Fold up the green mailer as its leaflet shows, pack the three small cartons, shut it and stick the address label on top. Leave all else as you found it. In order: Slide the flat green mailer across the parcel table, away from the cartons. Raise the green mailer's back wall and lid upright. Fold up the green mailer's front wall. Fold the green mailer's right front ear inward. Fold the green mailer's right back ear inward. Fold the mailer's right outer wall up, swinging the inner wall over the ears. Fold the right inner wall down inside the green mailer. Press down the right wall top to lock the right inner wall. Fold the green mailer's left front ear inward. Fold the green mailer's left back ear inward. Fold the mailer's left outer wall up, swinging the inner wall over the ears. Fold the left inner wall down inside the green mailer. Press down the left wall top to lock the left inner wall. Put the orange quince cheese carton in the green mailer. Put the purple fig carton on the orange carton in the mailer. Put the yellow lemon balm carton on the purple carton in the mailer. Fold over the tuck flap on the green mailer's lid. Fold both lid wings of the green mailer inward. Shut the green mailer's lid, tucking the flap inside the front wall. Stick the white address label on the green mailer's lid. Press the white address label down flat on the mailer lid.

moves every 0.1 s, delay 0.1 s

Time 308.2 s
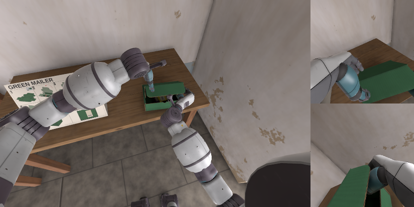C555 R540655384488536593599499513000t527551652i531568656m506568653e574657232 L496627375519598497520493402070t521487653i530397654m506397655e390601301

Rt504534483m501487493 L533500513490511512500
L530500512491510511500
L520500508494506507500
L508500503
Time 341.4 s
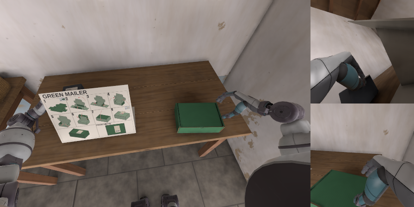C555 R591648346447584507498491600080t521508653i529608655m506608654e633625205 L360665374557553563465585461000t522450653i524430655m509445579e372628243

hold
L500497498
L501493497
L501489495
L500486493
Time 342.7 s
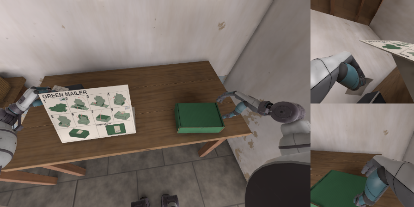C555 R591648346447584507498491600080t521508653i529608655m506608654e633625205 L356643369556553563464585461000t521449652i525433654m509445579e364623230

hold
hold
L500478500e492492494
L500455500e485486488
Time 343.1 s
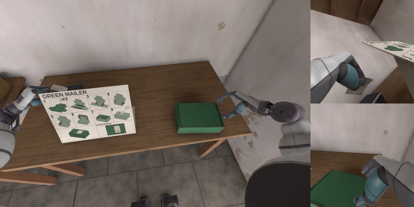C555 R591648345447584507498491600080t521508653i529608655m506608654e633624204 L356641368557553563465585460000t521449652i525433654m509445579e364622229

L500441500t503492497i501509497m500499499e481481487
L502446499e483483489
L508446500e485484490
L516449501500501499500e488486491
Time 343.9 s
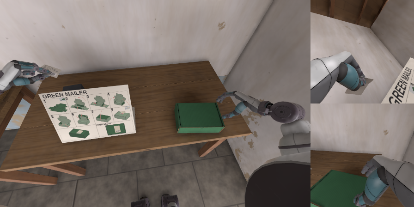C555 R591648346447584507498491600080t521508653i529608655m506608654e633624205 L373605370558554561464584460000t521449652i525434654m509444578e354612221

L556496503499502499500e505506497
L556497503499502499500e505506500
L556499503499502499500e504506502
L556499502499502499500e504505504
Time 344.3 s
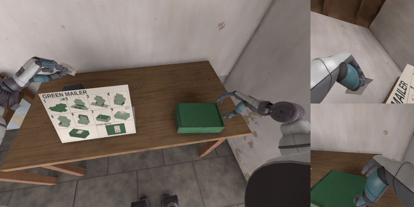C555 R591648346447585507498491600080t521508653i529608655m506608654e633624205 L399603371560555558463584459000t521449652i525434654m509444578e355613221

L556499502499502500500e504504506
L556498502499502500500e503503508
L556500502499502500500e503503510
L556501502499502499500e503503512
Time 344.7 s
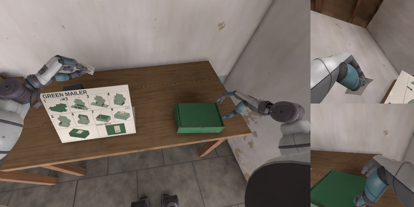C555 R591648346447585507498491600080t521508653i529608655m506608654e633624205 L419603371561556556462583458000t521449652i525434654m509444578e356615224

L556500501499502499500
L556502501499502500500
L556503500499502500500e502499519
L556502500499502500500
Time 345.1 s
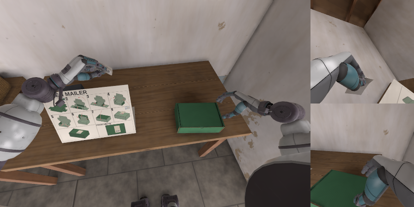C555 R591648346447585507498491600080t521508653i529608655m506608654e633625205 L442604372563556553462582458000t521449652i525434654m509444578e357615231

L556503500499502500500
L556504500499502500500e500494528
L556505500498502500500e498489532
L554505499e497484535
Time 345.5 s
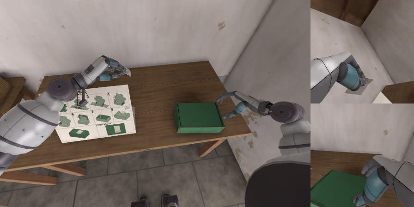C555 R591648345447585507498491600080t521508653i529608655m506608654e633624204 L465605371565557550461582457000t521449652i525434654m509444578e357612241

L544504499499501500500t504491497i501508497e497483531
L532504499e497485525
L525504499499501500500e498486522
L524504498e506499516
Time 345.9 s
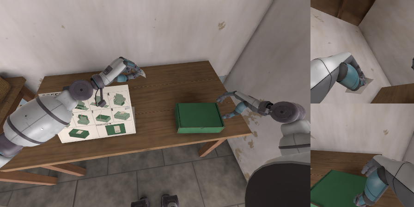C555 R591648345447585507498491600080t521508653i529608655m506608654e633624204 L480607370565558549461581457000t522449652i525434654m509444578e356605252

L529503498500502500500
L537507496499502500500
L543507496
L548509494499501500500
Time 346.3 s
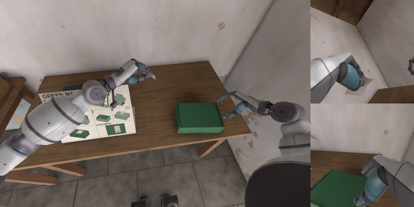C555 R591648346447585507498491600080t521508653i529608655m506608654e633624204 L494609369567558547460581457000t522449652i525434654m509444578e368619255

L551510492499501500500
L552513490499501500500
L553515488499501500500
L552516486499501500500
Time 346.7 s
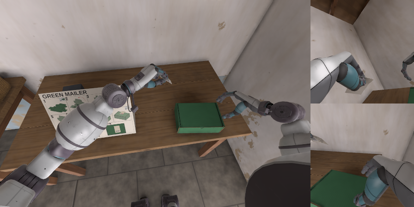C555 R591648346447585507498491600080t521508653i529608655m506608654e633624205 L515614365568559545459580456000t522449652i525434654m509444578e390636254

L551517484499501500500
L550519483499502500500
L549519482499502500500
L548521481
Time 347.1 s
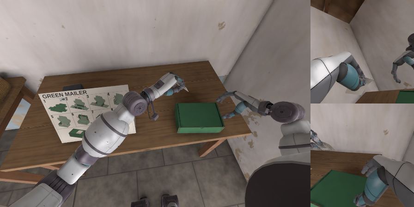C555 R591648346447585507498491600080t521508653i529608655m506608654e633624205 L536622358569559542458579456000t522449652i525434654m509444578e409646251

L548522480499501500500
L548522479499501500500
L547522480499502500500e542513484
L542524482e536510485
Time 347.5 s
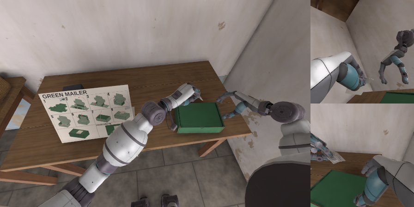C555 R591648346447585507498491600080t521508653i529608655m506608654e633624205 L555631350569560540457579456000t522449652i525434654m509444578e427653245

L534524486499501500500e526507489
L520516492
L507506497
hold
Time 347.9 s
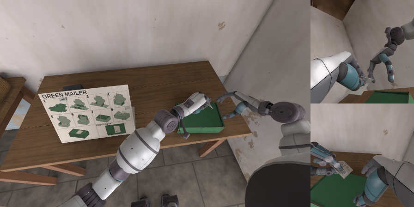C555 R591648346447584507498491600080t521508653i529608655m506608654e633624204 L565637346570560539457579456000t522449652i525434654m509444578e434655241

hold
L500500500
hold
R500504500 L501505497
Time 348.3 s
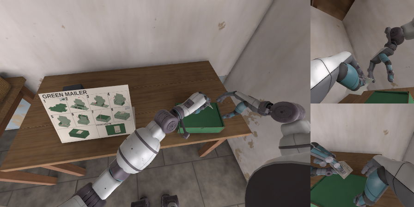C555 R591648346447584507498491600080t521508653i529608655m506608654e633624204 L565638346570560539457579455000t522449652i525434654m509444578e434655241

R500511500 L502514492500498500500
R499517500 L503521488500497500500
R499518499 L505523486500497500500
R500515499 L504521487500498500500
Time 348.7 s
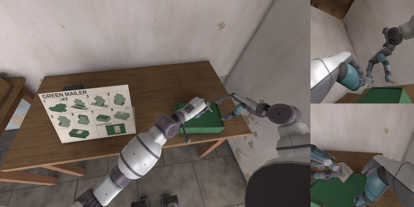C555 R591653346447584507498491600080t521508653i529608655m506608654e631626204 L566645342568560541458578454000t522449652i525434654m509444578e436657234

R500513500 L502521488
R500510501 L501520489t505491497i501507498
R500509501 L500518491
R500508500 L500515493
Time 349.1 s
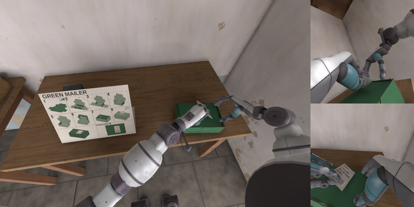C555 R591658345447584507498491600080t521508653i529608655m506608654e630627203 L567653338568560542459579454000t522449652i525433654m509444578e435657229

R500509499 L500513494
R500507500 L501510496
R500506499 L501506498
hold
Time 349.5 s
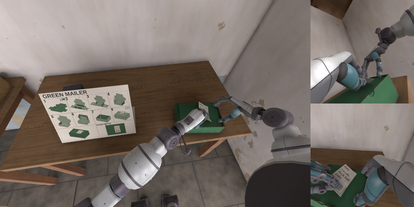C555 R591660346447584507498490600079t523508653i529608655m506608654e630627204 L567657336568560542459579454000t522449652i525433654m509444578e434657229

hold
Rt498499500
Rm499500501
hold
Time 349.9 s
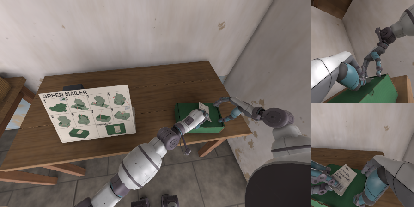C555 R591659346447585507498491600079t523508653i529608655m507609654e630627204 L567657336568560541459578454000t522449652i525433654m509444578e434657229

Rt497499500m498499501 L500500502
hold
hold
Rt497498500
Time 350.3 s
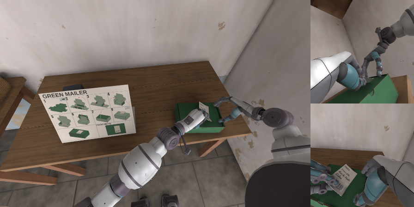C555 R591659346447585507498490599079t522508653i529608655m506608654e630627203 L567657336568560541459578454000t522449652i525433654m509444578e434657229

hold
Rt496498500 L501499501500499500500
L500499500500494500500
L499499498500489500500
L499501498500491500500
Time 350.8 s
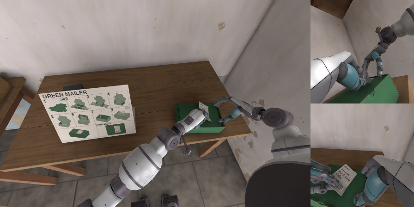C555 R591659346447585507498490600080t522507653i529608655m506607654e630627203 L567657336566560545461579452000t522449652i525433654m509444578e442658219

Rt496499500
Rm499500500
Rm499499500
hold
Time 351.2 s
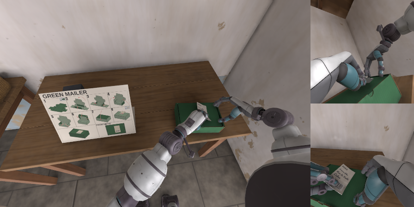C555 R591659346447585507498491600079t522508654i529608655m505608654e630627203 L566657336564560548464579450000t522449652i525433654m509444578e445659215

Rt496498499
L502500499
hold
hold
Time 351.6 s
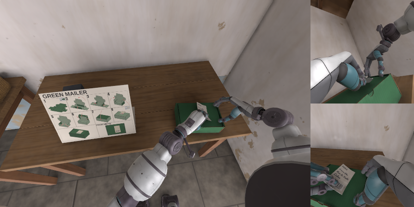C555 R591659346447584507498490600079t522508653i529608655m505608654e630627203 L566657336564560549464579450000t522449652i525433654m509444578e445659215

Rt495498500
Rm500500501
hold
Lt502496499i501504499
